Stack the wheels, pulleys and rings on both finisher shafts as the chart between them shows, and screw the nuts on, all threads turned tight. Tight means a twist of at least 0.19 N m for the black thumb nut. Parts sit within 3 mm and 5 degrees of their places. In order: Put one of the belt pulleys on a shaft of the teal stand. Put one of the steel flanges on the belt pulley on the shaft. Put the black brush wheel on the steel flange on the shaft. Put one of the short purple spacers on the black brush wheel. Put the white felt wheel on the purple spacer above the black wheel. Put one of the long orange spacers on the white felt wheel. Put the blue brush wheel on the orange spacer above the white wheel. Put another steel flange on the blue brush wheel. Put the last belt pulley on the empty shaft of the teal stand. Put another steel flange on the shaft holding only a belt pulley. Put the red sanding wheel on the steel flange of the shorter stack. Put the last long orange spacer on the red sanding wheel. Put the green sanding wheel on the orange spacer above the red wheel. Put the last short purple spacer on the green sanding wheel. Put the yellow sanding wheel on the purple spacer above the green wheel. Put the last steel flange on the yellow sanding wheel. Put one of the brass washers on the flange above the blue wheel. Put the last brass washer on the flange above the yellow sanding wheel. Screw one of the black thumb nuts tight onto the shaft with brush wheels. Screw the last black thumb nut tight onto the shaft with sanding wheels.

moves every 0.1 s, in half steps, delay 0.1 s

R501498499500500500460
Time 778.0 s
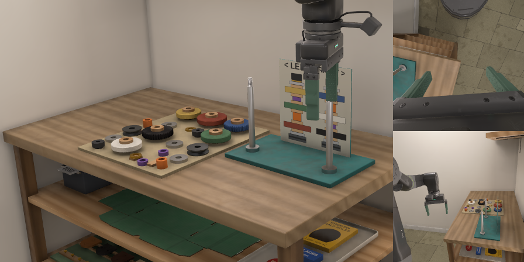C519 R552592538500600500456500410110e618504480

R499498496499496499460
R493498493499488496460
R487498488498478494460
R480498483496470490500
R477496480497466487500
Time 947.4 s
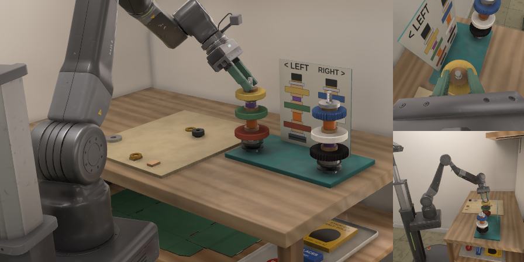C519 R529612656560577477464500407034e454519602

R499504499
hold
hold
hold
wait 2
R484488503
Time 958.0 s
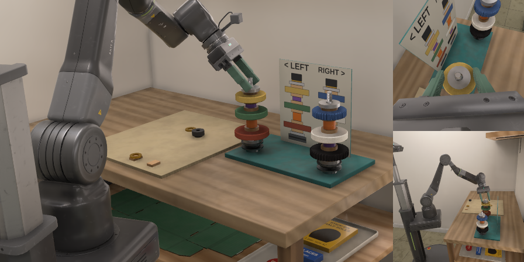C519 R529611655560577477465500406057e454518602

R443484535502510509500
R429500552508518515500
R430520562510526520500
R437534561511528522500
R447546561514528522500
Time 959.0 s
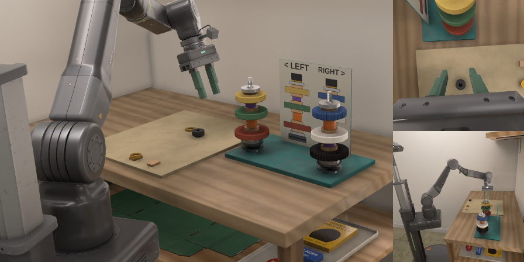C519 R501625684523595477430500429042e451531620

R460550557519526515500
R463550554520526514500
R464550553520524514500
R467552550519524512500
R472554546516522509500
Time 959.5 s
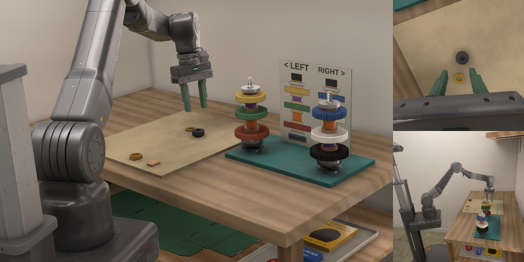C519 R491639699505599491415500447042e452540628

R476556540515518508500
R483550526512510505500
R491542511507506502500
R496524501
hold
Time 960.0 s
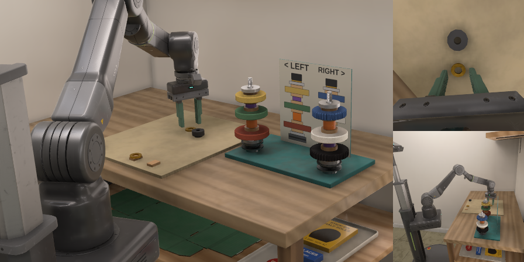C519 R486652707500600500409500458042e452546634

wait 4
R501498499
hold
hold
R500498497
hold
hold
R501502499
R500506500
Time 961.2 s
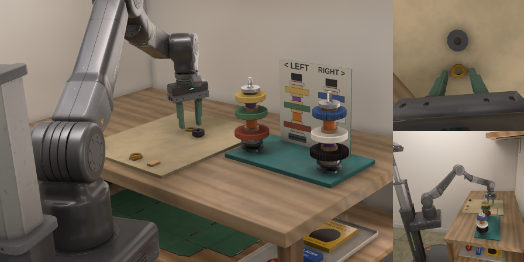C519 R486652707500600500409500458042e452547634

R499510499
R499510499500500500479
R500506497
R500502497
hold
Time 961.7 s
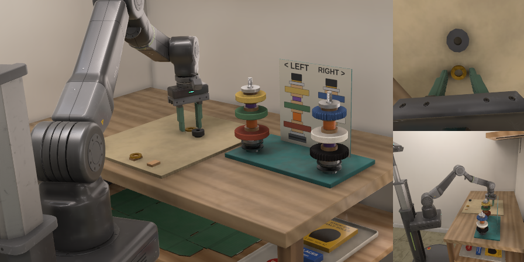C519 R486655707500600500409500458041e452548635

hold
hold
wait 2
R500480497
R506456495
R522430483
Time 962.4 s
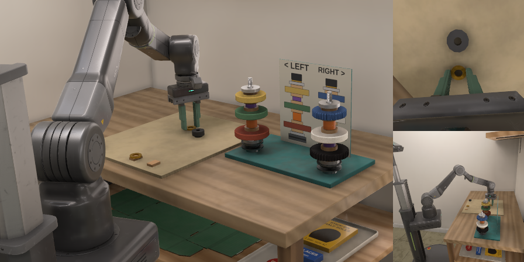C519 R486652707500600500409500458030e452547634

R541418471500502500500
R556416461500504500500
R563420457500504500500
R568426453500504500500
R569428452500506500500
